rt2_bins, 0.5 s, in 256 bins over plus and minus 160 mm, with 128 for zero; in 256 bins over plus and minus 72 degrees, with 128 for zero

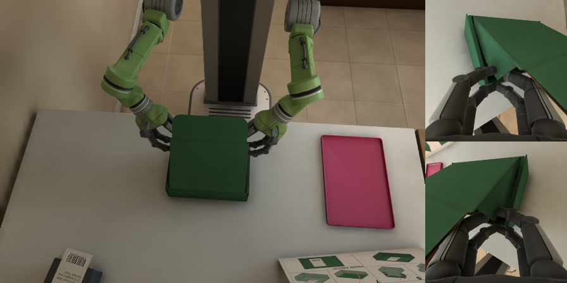R 527 -165 973, 29 51 -81, 25 -86 -45, 0, tips 19 -9 148, 18 6 144, -18 6 145, -18 -4 145. L 527 52 973, 29 -51 -81, -26 -85 45, 0, tips 18 9 147, 18 -6 143, -18 -4 146, -18 5 145. Base. Camera 966 -10 1932, -43 -4 -90, -7 100 -1

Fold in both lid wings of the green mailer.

0 127 128 125 129 127 128 255 128 128 128 128 128 128 128 128 128 128 128 128 126 128 125 128 127 128 255 128 128 128 128 128 128 128 128 128 128 128 128 128 128 128
